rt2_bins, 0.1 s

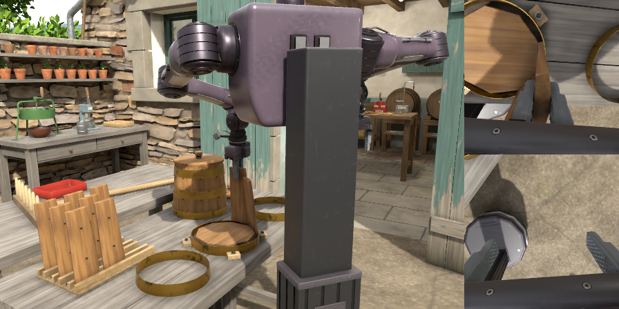R 404 -457 322, 0 1 -100, -5 -100 -1, 110. L 512 -25 231, 9 -3 -100, 62 -78 8, 16. Base. Camera -846 451 594, 93 -31 -19, -32 -95 -1

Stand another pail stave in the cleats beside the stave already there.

0 128 128 128 128 128 128 0 128 128 126 128 127 129 254 128 128 128
